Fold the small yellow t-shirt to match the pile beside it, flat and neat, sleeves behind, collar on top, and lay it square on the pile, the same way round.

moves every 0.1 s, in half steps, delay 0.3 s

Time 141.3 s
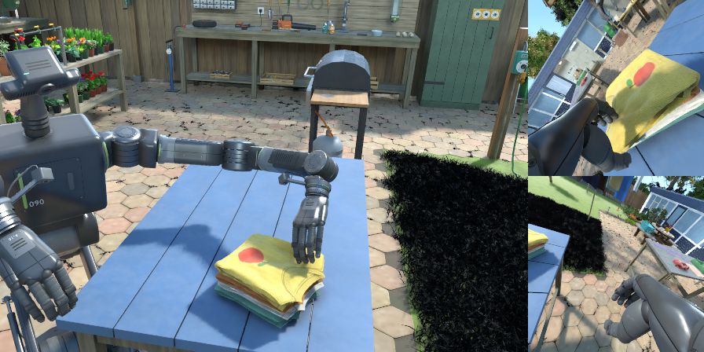C525 R422624395514598511579495439035t515522624i521572625m504572625r488573621l473574609e319601406 L533656479513596473545518587064t515493624i521413625m504414625r487413622l472411609e485625562

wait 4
L496496499
hold
hold
hold
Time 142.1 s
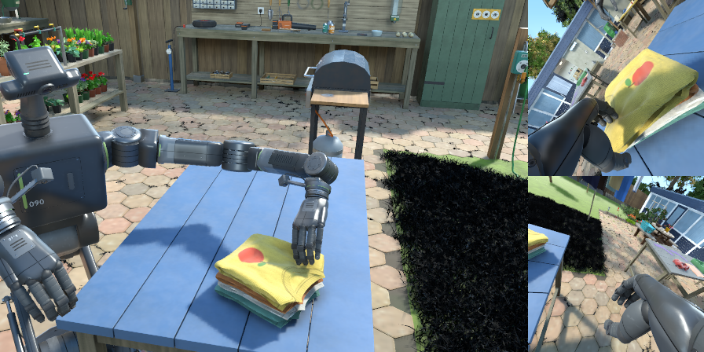C525 R422624395514598511579495439035t515522624i521572625m504572625r488573621l473574609e319601406 L533657479512596473545519587064t515493624i521413625m504414625r487413622l472411609e485626562

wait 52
L497496499499500503500t500493500i500506500m500505500r500505500l500504500
L497498497495500504500t500487500i500512500m500511500r500511500l500509500
L496498495493500504500t500487500i500513500m500512500r500512500l500510500
L495498497495500504500t500489500i500512500m500512500r500512500l500510499
L495496497495500504500t500491500i500512500m500511500r500512500l500510500
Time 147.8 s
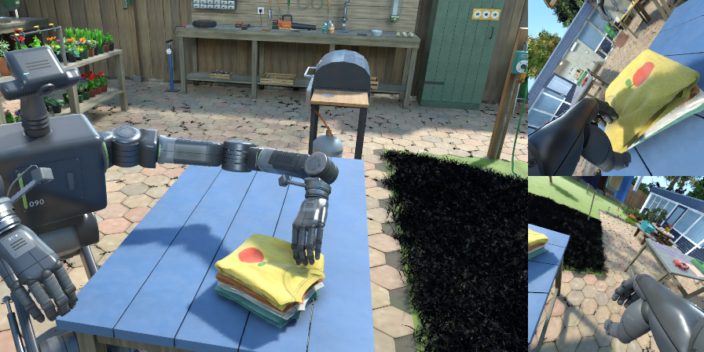C525 R422624395514598511579495439035t515522624i521572625m504572625r488573621l473574609e319601406 L533656478511595472545520587058t515490624i521417625m504416625r487416622l472414610e485626562

L494496496493500504500t500491500i500511500m500511500r500511500l500511500
L494498496493500504500t500492500i500505500m500504500r500506500l500505500
L494498496495500504500t500497500i500504500m500504500r500504500l500505500
L494498496494500502500i500501500m500499500l500504500
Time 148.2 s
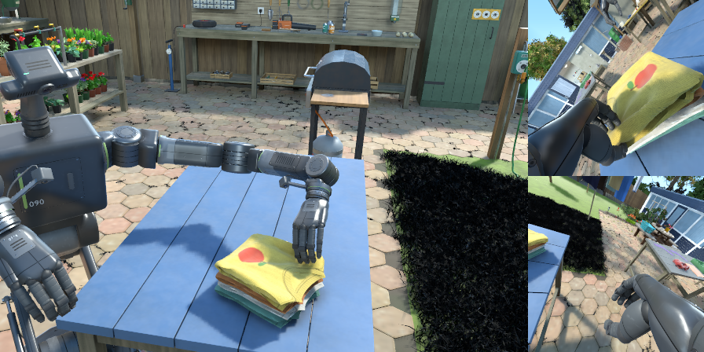C525 R422624395514598511579495439035t515522624i521572625m504572625r488573621l473574609e319601406 L533656477508594468544525586029t515476624i521432626m504432625r487432622l472428609e485627561

L494498496492500503500t502486496i500509498m500504499r500506500l500508500
L494498496493500504500t503472490i499515495m500508498e500500500
L494498496493500504500t504471488i499516494m500509497
L494498496495500504500t502484493i499511496r500503500l501503500
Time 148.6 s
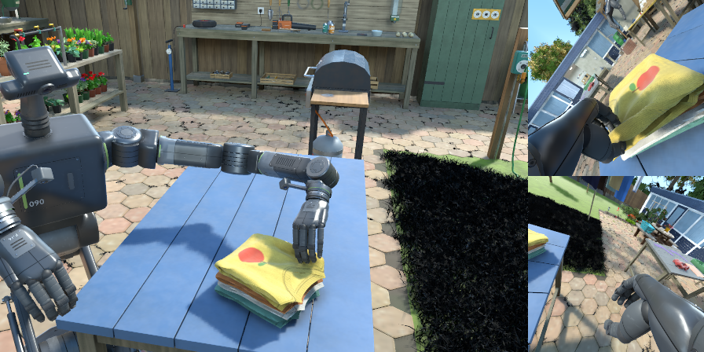C525 R422624395514598511579495439035t515522624i521572625m504572625r488573621l473574609e319601406 L532656476506593464543530585021t514473625i521437626m504436625r487437622l472435609e484628561

L494498496495500504500t501490497i500509498m500504499r500503500
L494498496493500504500t501495499i500507499m501503500l500502500
L494498496492500503500t501498500i500505499r500502500l500502500
L494498496492500503500t500499500r500503500l500503500
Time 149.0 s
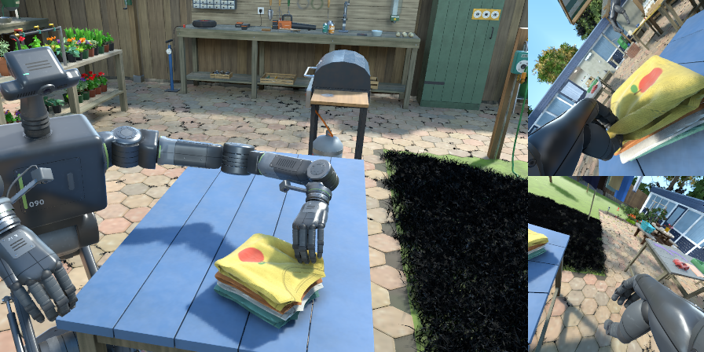C525 R422624395514598511579495439035t515522624i521572625m504572625r488573621l473574609e319601406 L531656475503591460542536583005t515460621i520441625m504440624r487443622l472441609e484628562

L494498496495500504500t500500501i500504499
Lt500501501i500503500m500501500
Li500502500
Lr500501499l500501500
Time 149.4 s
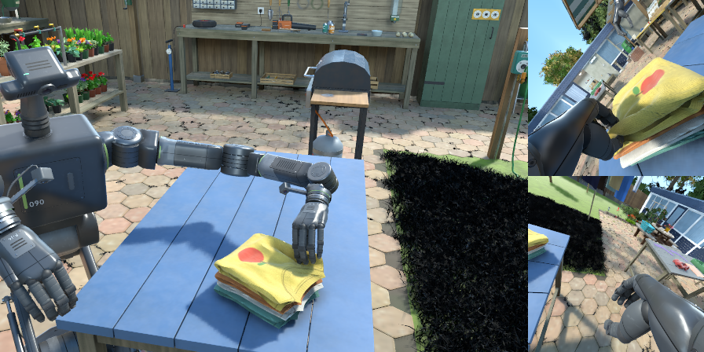C525 R422624395514598511579495439035t515522624i521572625m504572625r488573621l473574609e319601406 L531656474501589455541541581006t515463623i521442625m505441625r487445622l472444609e484629562

Lt501500500m500502500r500502499
Lt500501500
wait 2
L498498501496500501500t500501501i500500499m499500500r500499500l500499500
L498498501492500503500t500505501i500496500m499495500r500492501l499493500
L498498501491498505500t500508501i500491500m500491500r500488500l500488500
L496498501491498505500t500509500i500490500m500491499r500486500l500487500
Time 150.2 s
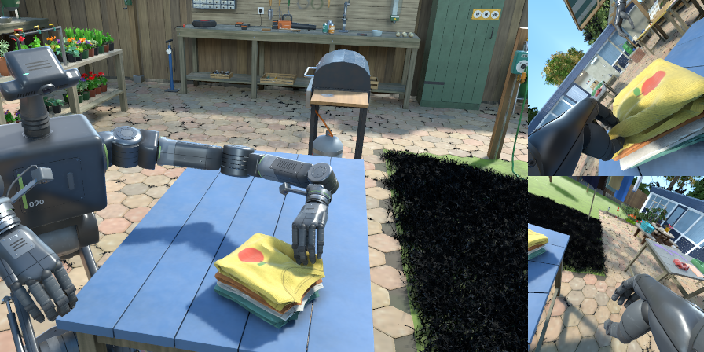C525 R422624395514598511579495439035t515522624i521572625m504572625r488573621l473574609e319601406 L530656474500589454541542581008t515465623i521443626m504442626r487448621l472446609e484630562

L496498501491500505500t500509501m500494500l501490500
L498498501491500505500t501509501i500497500
L497498499491500505500t501509501r500498500
L498498501491500505500
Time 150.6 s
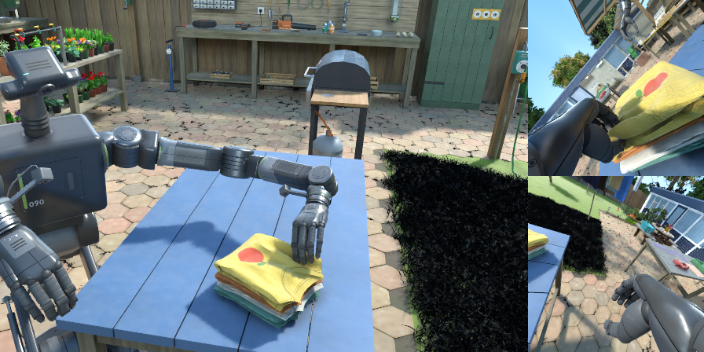C525 R422624395514598511579495439035t515522624i521572625m504572625r488573621l473574609e319601406 L530656473497586448539548578021t514470624i521433625m504433625r487435622l472433609e484631563

L498498501491500505500t501508501
L498500501493500504500t501507501
L501500497494498502500
L506500494496498499500
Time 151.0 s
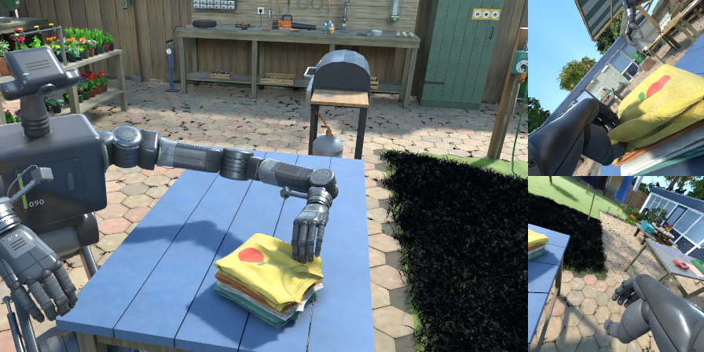C525 R422624395514598511579495439035t515522624i521572625m504572625r488573621l473574609e319601406 L530655473494582443537555575027t515474624i521432625m504432625r487431622l473429609e484633562

L512502492497498497500t500506501
L514502491497496497500
L514502491497496497500t498506501
L513502494499496496500t497506501
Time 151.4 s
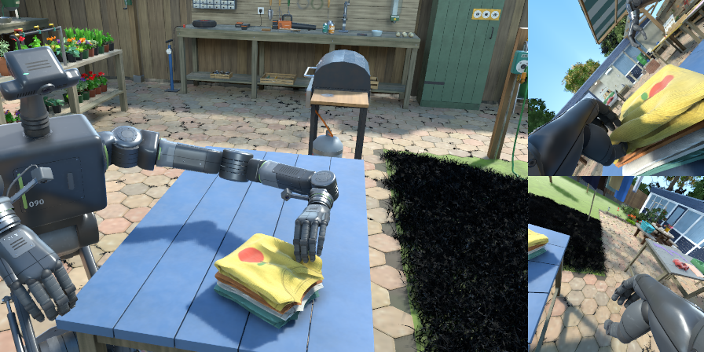C525 R422624396514598511579495439035t515522624i521572625m504572625r488573621l473574609e319601406 L531654472494579440536558573029t517475624i521432625m504432625r487431622l473429609e483634562

L513500494499498496500t496506501
L513502494497498497500t496505501
L509502495497498497500t496505501
Lt496505501
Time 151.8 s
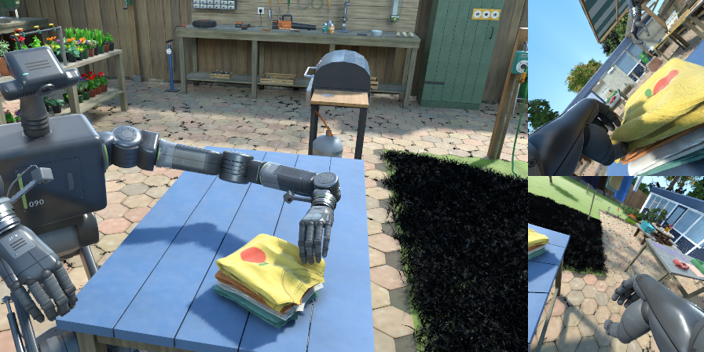C525 R422624395514598511579495439035t515522624i521572625m504572625r488573621l473574609e319601406 L534654470497579438535559573029t517475624i521432625m504432625r487431622l473429609e484634559

hold
hold
hold
L494500502502500499500
L489500506503502501500t497505500
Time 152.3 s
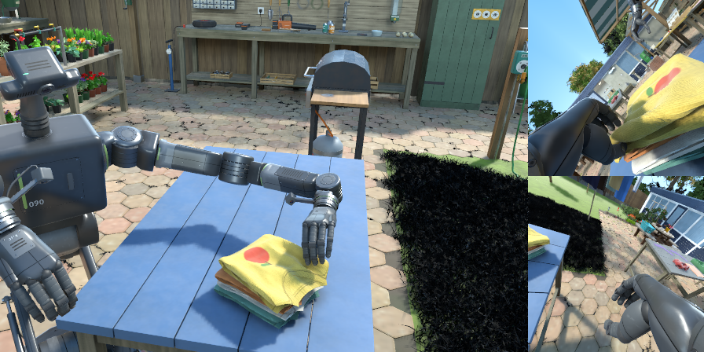C525 R422624395514598511579495439035t515522624i521572625m504572625r488573621l473574609e319601406 L536654470498578437535559572028t515475625i521432625m504432625r487431622l473429609e484634557

L487502506
L486500509503502501500
L486500509503502503500t502505501
L485500507503504503500t504504501
L485500507503504503500t505504501
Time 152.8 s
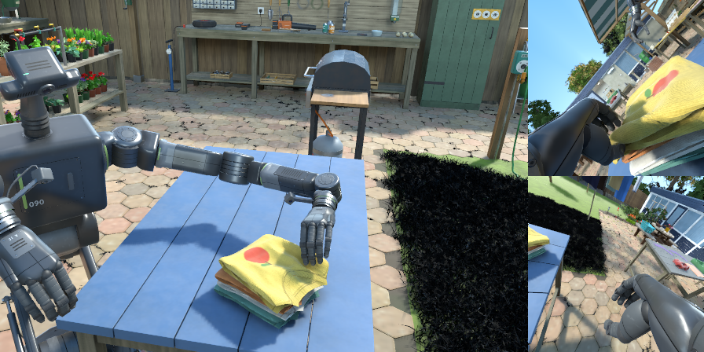C525 R422624395514598511579495439035t515522624i521572625m504572625r488573621l473574609e319601406 L534655470497578438536559572028t511475624i521432625m504432625r487431622l473429609e484634558

L484500508t506504501
L484502508503502503500t506503501
L485502507t507503501
L489502506503502501500
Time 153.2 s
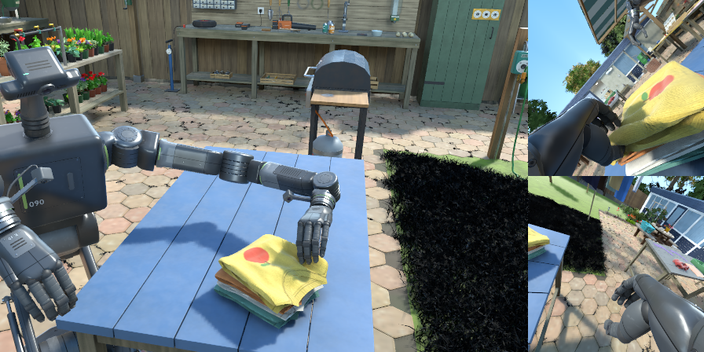C525 R422624395514598511579495439035t515522624i521572625m504572625r488573621l473574609e319601406 L532655471495579439536558573029t511476624i521432625m504432625r487431622l473429609e484634560

Lt507504501
L496502501t506504501
hold
hold
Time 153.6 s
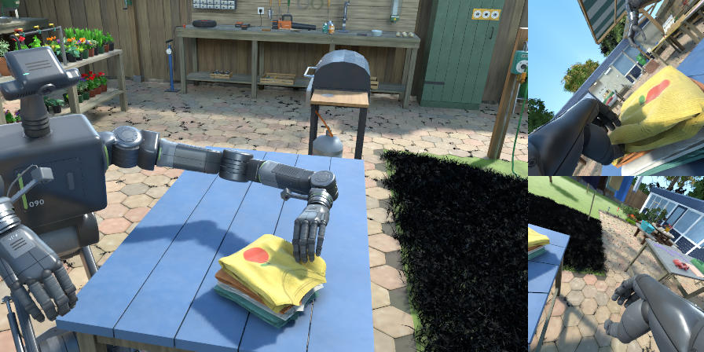C525 R422624395514598511579495439035t515522624i521572625m504572625r488573621l473574609e319601406 L530655473493580440536558573028t513475624i521432625m504432625r487431622l473429609e483634562

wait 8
Lt505505500
hold
hold
hold
Lt503505501
L496498499503500501500
L496496499
L496494499504500499500t502505501
L496492499t502504501
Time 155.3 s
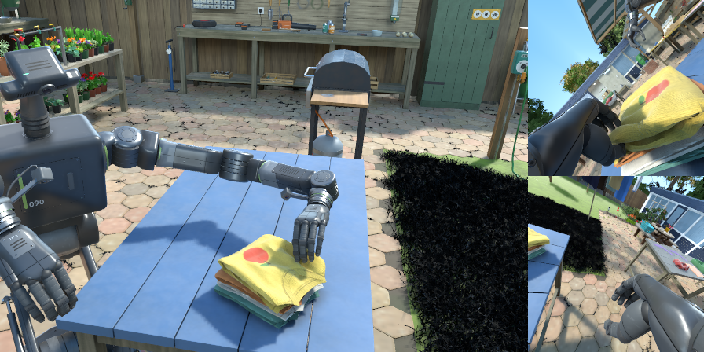C525 R422624395514598511579495439035t515522624i521572625m504572625r488573621l473574609e319601406 L530655473493580441536558573028t516475624i521432625m504432625r487431622l473429609e483634562

Lt501503501
hold
L498496501t499500501
hold
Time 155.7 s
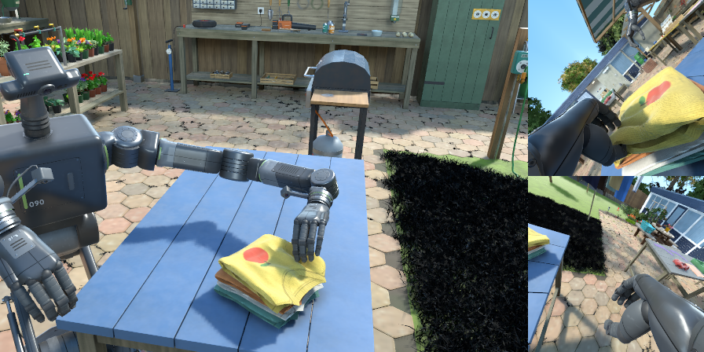C525 R422624395514598511579495439035t515522624i521572625m504572625r488573621l473574609e319601406 L530654472493581442537556574031t518478625i521432625m504432625r487431622l473429609e484633562

Lt498499500
hold
Lt498498499
Lt499498499
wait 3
L497498499
L505496496
L513494494497498497500
L516494490496496495500e502494482
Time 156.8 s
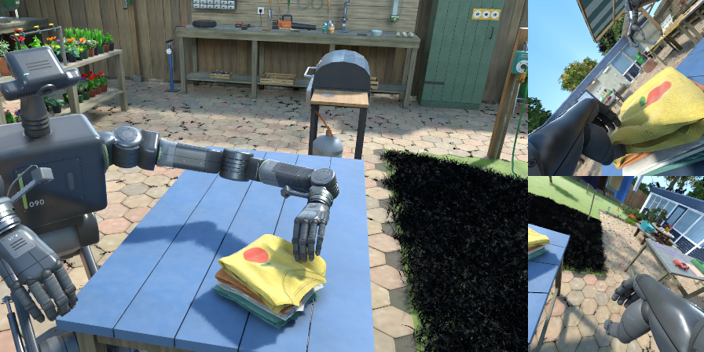C525 R422624395514598511579495439035t515522624i521572625m504572625r488573621l473574609e319601406 L530654472493581442537556574029t515475624i521432625m504432625r487431622l473429609e484633562

L516494490496496495500e502492482
L516492490495496497500
L516494490495496497500
L518494492496494495500
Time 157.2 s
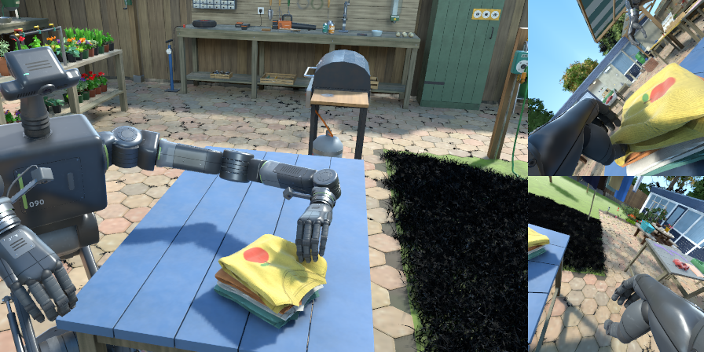C525 R422624395514598511579495439035t515522624i521572625m504572625r488573621l473574609e319601406 L533653471495581441537556574028t515475624i521432625m504432625r487431622l473429609e484633559

L518494492497494492500
L516494492497494491500
L516494490497494491500
L516496492496494493500
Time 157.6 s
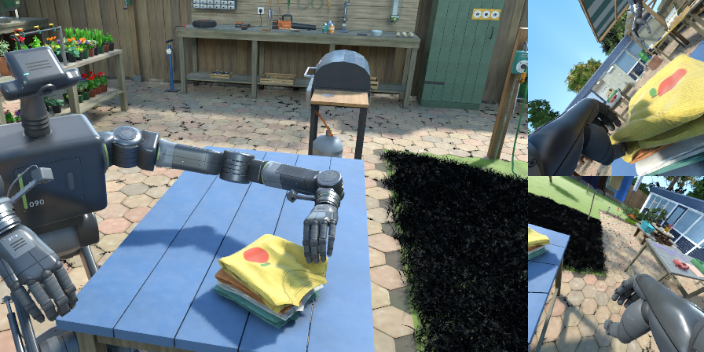C525 R422624395514598511579495439035t515522624i521572625m504572625r488573621l473574609e319601406 L538653469500579438535558574028t515475624i521432625m504432625r487431622l473429609e484632555

L516494492496496493500
L509496495
L501496497499498498500
hold
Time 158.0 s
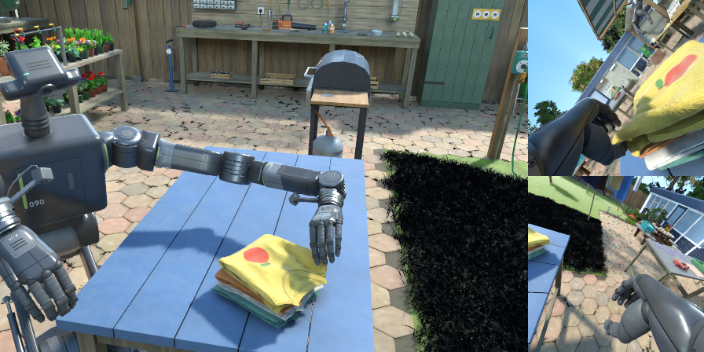C525 R422624395514598511579495439035t515522624i521572625m504572625r488573621l473574609e319601406 L541652467506577437536558574028t515475624i521432625m504432625r487431622l473429609e484632553

hold
hold
L503500501499498496500
L510500499496496493500
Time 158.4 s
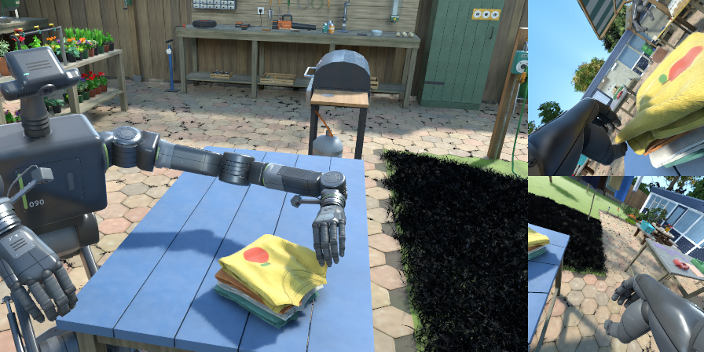C525 R422624395514598511579495439035t515522624i521572625m504572625r488573621l473574609e319601406 L543652466508576436536558573028t515475624i521432625m504432625r487431622l473429609e484632551

L512500498495494491500
L512502498495492491500
L513500500493492492500
L513500500494494494500
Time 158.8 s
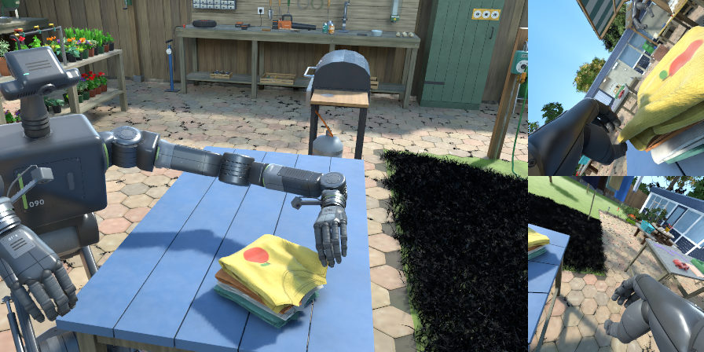C525 R422624395514598511579495439035t515522624i521572625m504572625r488573621l473574609e319601406 L545652466512575435536558573028t515475624i521432625m504432625r487431622l473429609e484632551

hold
L499498498499498498500
hold
hold
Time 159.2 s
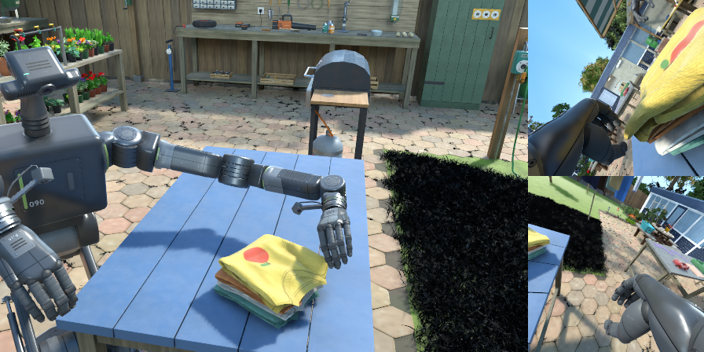C525 R422624395514598511579495439035t515522624i521572625m504572625r488573621l473574609e319601406 L549653466519572433536559573028t515475624i521432625m504432625r487431622l473429609e484634551

hold
L503484508503500497500t500505500i500494500m500494500r500494500l500494500
L506474513507500496500t500511500i500489500m500489500r500489500l500489500
L510466516508500493500t500516500i500484500m500484500r500487500l500484500
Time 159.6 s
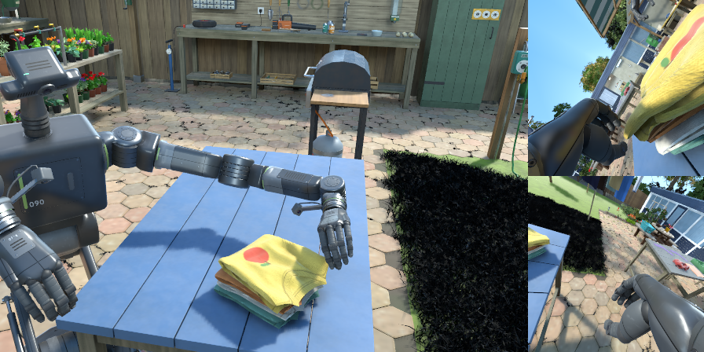C525 R422624395514598511579495439035t515522624i521572625m504572625r488573621l473574609e319601406 L549653465519571433535559573028t515475624i521432625m504432625r487431622l473429609e484634552

L508464516510502492500r500488500l500489500
L504460513513502494500
L500458506515504493500l500499500
L489458499516508492500
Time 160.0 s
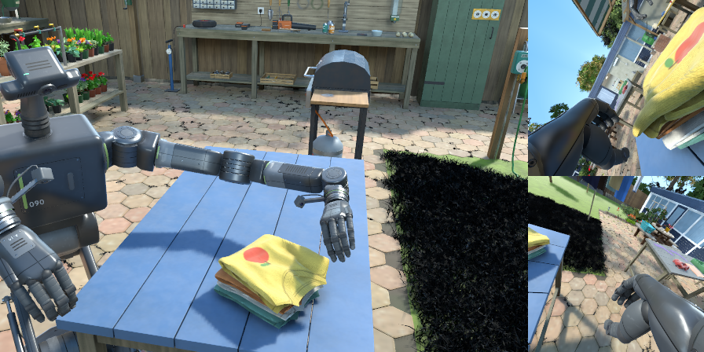C525 R422624395514598511579495439035t515522624i521572625m504572625r488573621l473574609e319601406 L551649468522574436538554575054t515487625i521418626m504418626r487419622l473415610e485631551

L481458494519512494500
L471458491519514494500
L465460491519514494500l500499500
L461464490519512494500
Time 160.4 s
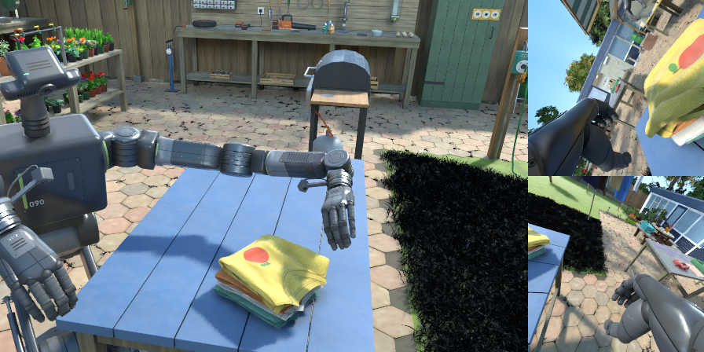C525 R422624395514598511579495439035t515522624i521572625m504572625r488573621l473574609e319601406 L551641469523579444543544579062t515492624i521415625m504415625r487414622l472412610e485624549

L458468487520510495500
L454472484520504497500l500498499e502474499
L453474480521498499500
L451476481521494499500
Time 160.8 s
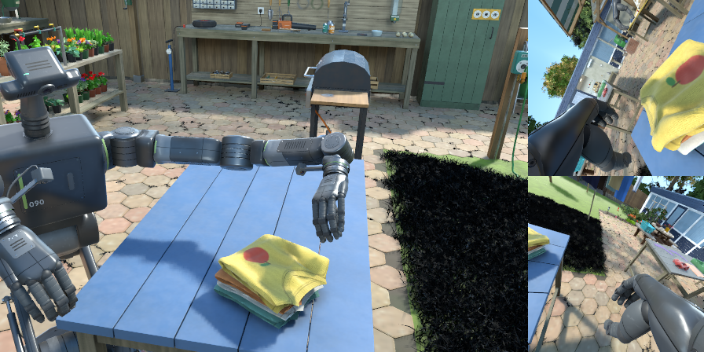C525 R422624395514598511579495439035t515522624i521572625m504572625r488573621l473574609e319601406 L544634467521586453552530580062t515492624i521415625m504415625r487414622l472412609e485617545

L448478478521494499500
L448480478521494499500l499497499
L448484478518494498500
L452488478516494499500l499497499
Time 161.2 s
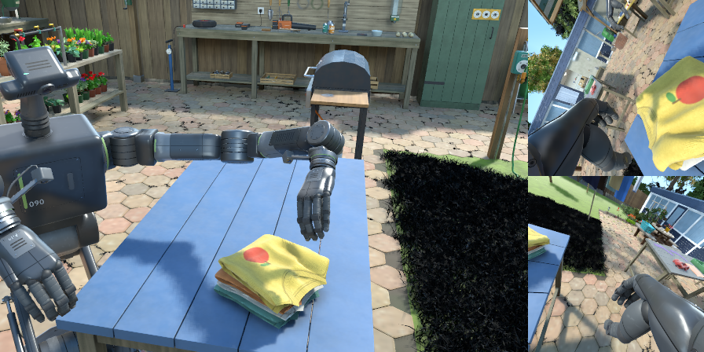C525 R422624395514598511579495439035t515522624i521572625m504572625r488573621l473574609e319601406 L535629463523592467551517584062t515492624i521415625m504415625r487414622l473413610e485613546

L457490479515494499500
L460490482513496500500
L466494486510498499500
L480494492
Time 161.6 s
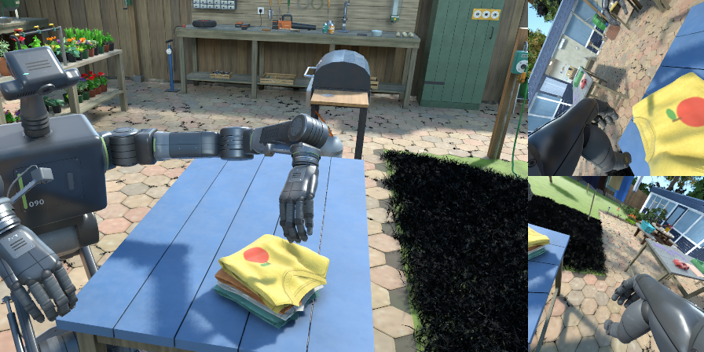C525 R422624395514598511579495439035t515522624i521572625m504572625r488573621l473574609e319601406 L525627459524595481548505588062t515492624i521415625m504415625r487414622l473413610e485610545

L490496497
hold
hold
hold
